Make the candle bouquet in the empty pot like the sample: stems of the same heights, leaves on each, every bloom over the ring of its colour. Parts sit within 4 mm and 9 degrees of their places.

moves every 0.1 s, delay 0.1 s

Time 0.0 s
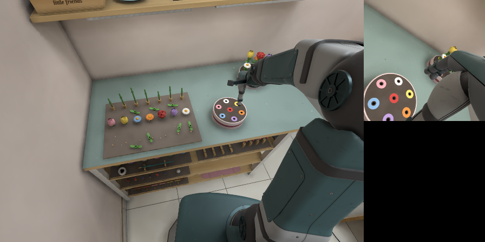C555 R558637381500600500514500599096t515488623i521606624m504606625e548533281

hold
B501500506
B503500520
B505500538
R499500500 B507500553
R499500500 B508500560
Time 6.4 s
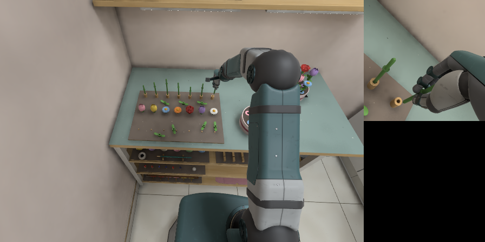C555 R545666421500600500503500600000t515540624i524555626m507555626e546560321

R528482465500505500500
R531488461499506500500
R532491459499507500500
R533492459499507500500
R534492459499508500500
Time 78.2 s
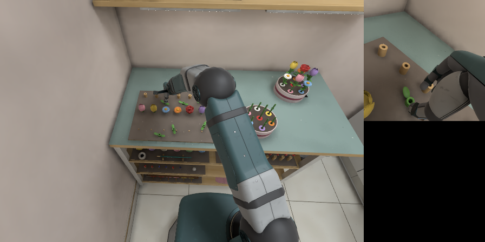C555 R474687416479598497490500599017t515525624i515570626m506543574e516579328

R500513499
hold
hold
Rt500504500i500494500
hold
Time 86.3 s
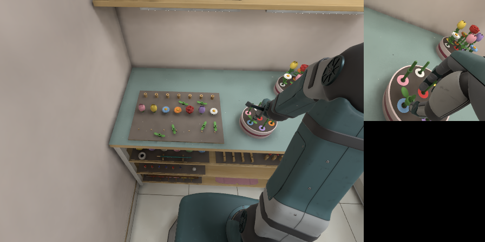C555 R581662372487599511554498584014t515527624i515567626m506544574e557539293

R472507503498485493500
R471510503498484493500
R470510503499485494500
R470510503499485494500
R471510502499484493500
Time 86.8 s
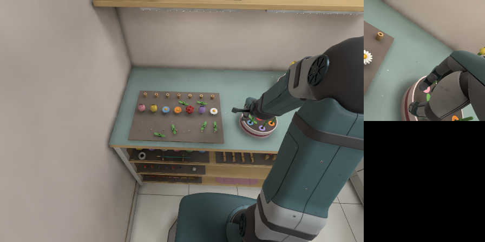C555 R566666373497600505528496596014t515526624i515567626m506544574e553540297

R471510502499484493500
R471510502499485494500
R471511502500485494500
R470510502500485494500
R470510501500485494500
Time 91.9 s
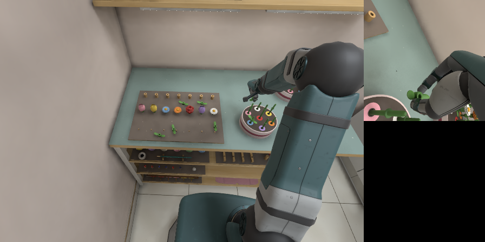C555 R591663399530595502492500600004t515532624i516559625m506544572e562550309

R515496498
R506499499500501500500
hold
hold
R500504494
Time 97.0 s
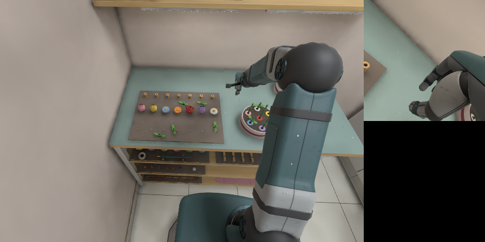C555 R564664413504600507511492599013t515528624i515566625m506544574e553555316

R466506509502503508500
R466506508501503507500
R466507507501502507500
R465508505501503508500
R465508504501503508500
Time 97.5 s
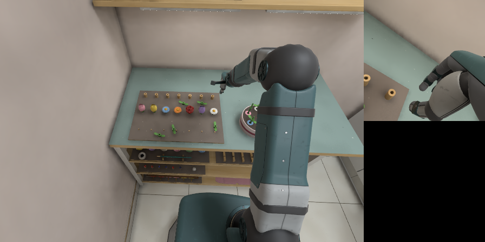C555 R546668417490599510518492598013t515528624i515566625m506544574e546558319

R466509503501502507500
R465510503500502508500
R465511502500503508500
R465512500500503508500
R464512499500502508500
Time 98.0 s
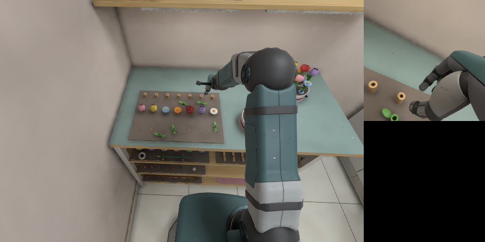C555 R527673419476597511524495597013t515528624i515566625m506544574e539562323

R464513498500502508500
R465514497500502508500
R466514496500502507500
R471512497500502506500
R479509498499501505500
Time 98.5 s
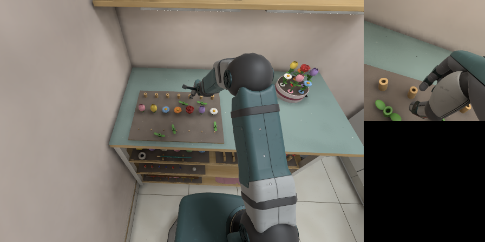C555 R508680418464592512528499596013t515528624i515566625m506544574e532567326

R488505499
hold
hold
hold
R495509496500499500500
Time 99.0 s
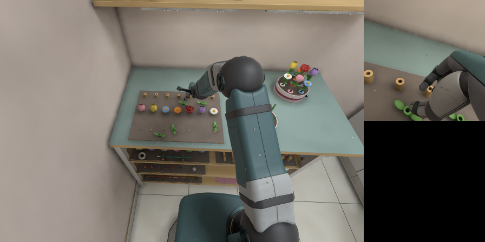C555 R504682417461591512529500596013t515528624i515566625m506544574e530569326

R491518492500498500500
R493523494
R497522498
R500514499
hold
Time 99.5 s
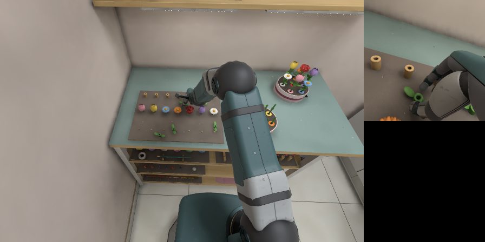C555 R501692415461591511527500596013t515528624i515566625m506544574e528574329

hold
R500500500t500504500i500496500
hold
Rt500504500
Rt500504500i500496500
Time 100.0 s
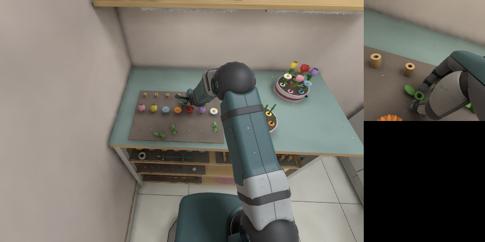C555 R501692415461591511527500596007t515531624i515563625m506544574e528574329

Rt500503500i500496500
Rt500503500i500496500
Rt500499500i500499500
Rt500501499m500499499
R501498499t500503499i500498499
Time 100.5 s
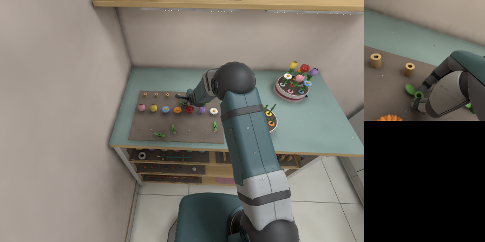C555 R501692415461591511527500596005t515532624i515560626m506544574e528574329

R503490498m500500498
R507480495500501500500
R516473487500502500500t500502500
R525471479500504500500
R531471474500505500500
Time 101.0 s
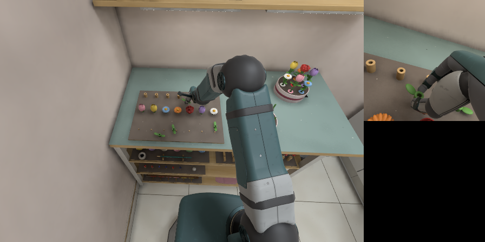C555 R508681410461591513531500595004t515533624i516560625m506544572e532564323

R535473472500505500500
R536474472500506500500
R538475473499507500500
R540477474499507500500
R542479474499508500500
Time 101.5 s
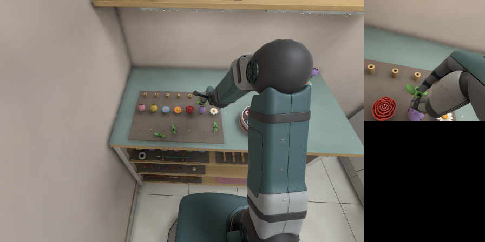C555 R527667395463591517542500591004t515533624i516560625m506544572e541548309

R543481474499509500500
R545482475500509500500
R546484477500510500500
R547486478499511500500
R549488480499511500500
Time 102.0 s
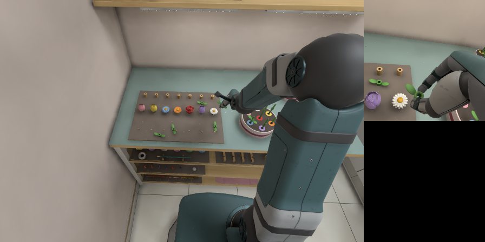C555 R550658382466591524558500582004t515533624i516560625m506544572e549539295

R551490480500512499500
R552493482500512499500
R553496484499512500500
R554499485499513500500
R555501486500513500500
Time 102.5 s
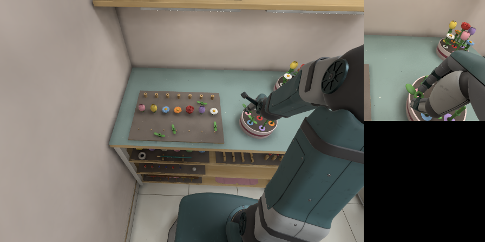C555 R577655373472591530574500567004t515533624i516560625m506544572e555536287

R555504488500512499500
R555506490500512499500
R555509491500512500500
R551511493500510500500
R539513494500507499500
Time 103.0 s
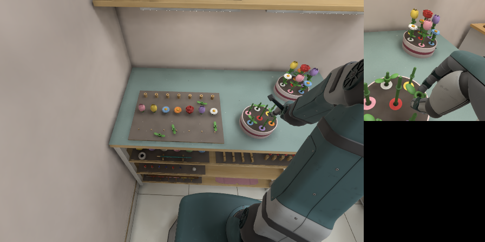C555 R604658369479591535587500550004t515533624i516560625m506544572e565539290

R526514496500505499500
R514509497
R506504498
hold
hold
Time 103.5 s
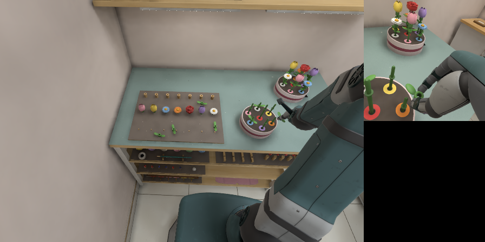C555 R611662367482591536589500546004t515533624i516560625m506544572e569542292

R497503507500499500500
R493507512500497500500
R494509511
R496510506
R498511502
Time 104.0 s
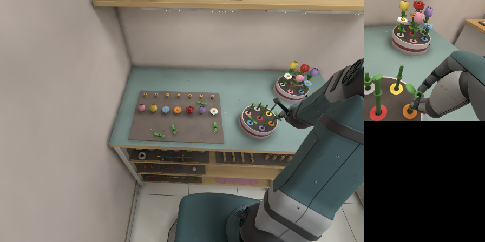C555 R609666371480591536587500548004t515533624i516560625m506544572e570544296

R500513501500500500500
R500516501
R500518500
R500511500
hold
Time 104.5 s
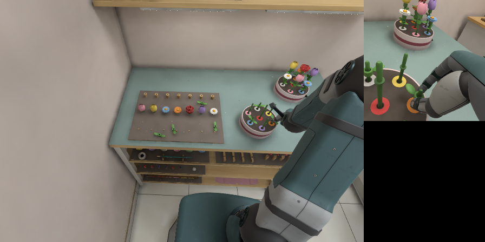C555 R609673372480591536587500549004t515533624i516560625m506544572e573549301

R500500500
hold
hold
Ri500499500
Rt500501500
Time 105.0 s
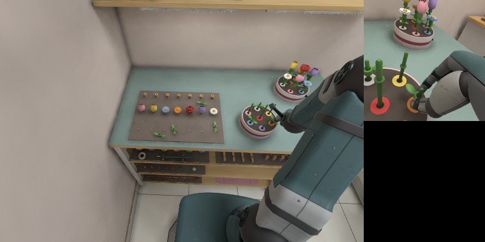C555 R609673372480591536587500549004t515533624i516560625m506544572e573549301

Rt500499500i500501500
Rt500496500i500503500
Rt500495500i500505500
hold
Rt500497500m500500501
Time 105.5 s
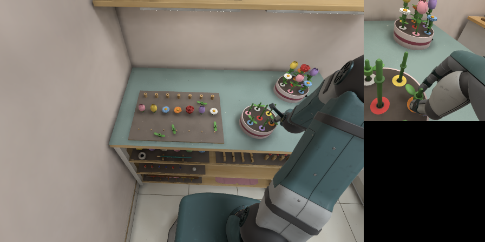C555 R609673372480591536587500549011t515529624i516564625m506544572e573549301

Rm500500502
R501500499i500501500
R503500494500501500500
R504500488500502500500
R501500486500502500500
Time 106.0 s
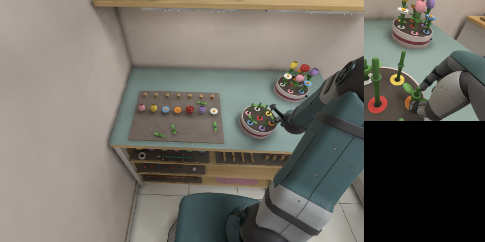C555 R610673369481591536588500547013t515527624i516566625m507544574e574548300

R497500488
R496500492
R495500493
R494500495
R493500496500499500500
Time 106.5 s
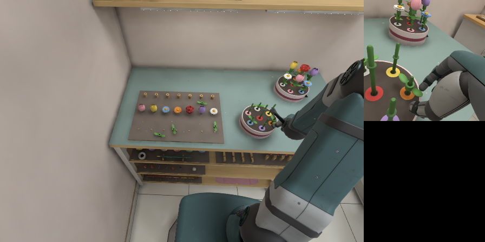C555 R607673365481591536588500547013t515527624i516566625m507544574e573547299

R492500498
R493500499500499500500
R495500499
hold
hold
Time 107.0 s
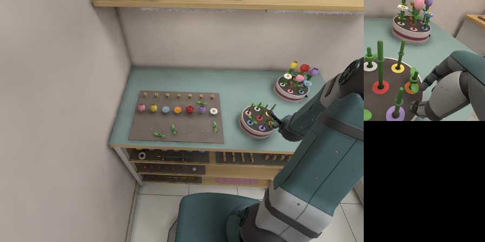C555 R605673364481591536588500548013t515527624i516566625m507544574e572546298

hold
R500488500
R499476500499499500500
R495465501499497499500
R490461503499495498500
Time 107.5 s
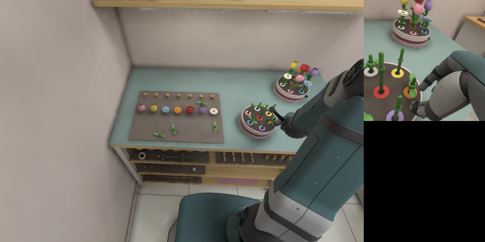C555 R604664364481592535587500549013t515527624i516566625m507544574e567541292

R481467505498492497500
R472478507497488496500t500497500i499503500
R468490510496486495500
R466498511496485495500
R466502512496485495500
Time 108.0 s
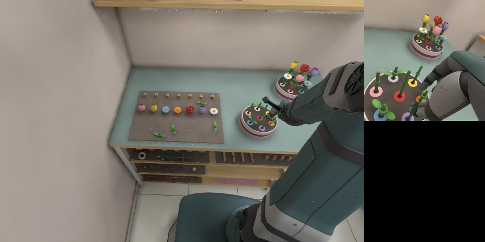C555 R590654367481595525574497567017t515525624i515568625m507544574e558536285

R467503512497485495500
R468504513497485495500
R468505514497485495500
R468506515498485494500
R468507516498484494500
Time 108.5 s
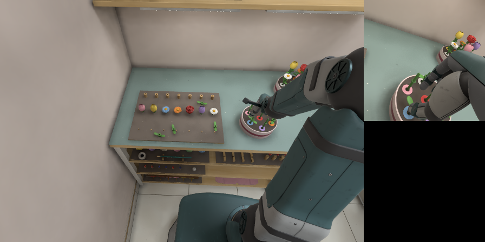C555 R574657374486598515551494586017t515524624i515569625m507544574e555537289

R468508517498484494500
R468508517498485495500
R468509518498485495500
R469510520498485494500
R469511522498485494500
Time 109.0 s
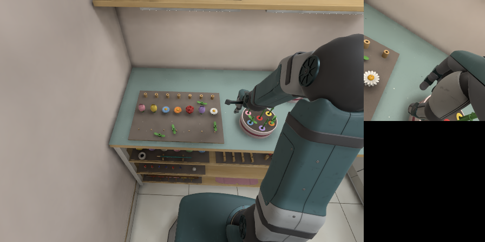C555 R558662383494600508524494597017t515524624i515569625m507544574e551541298

R469512522499485494500
R469513523499485493500
R470514524499484493500
R470516526499485493500
R470517527500485493500
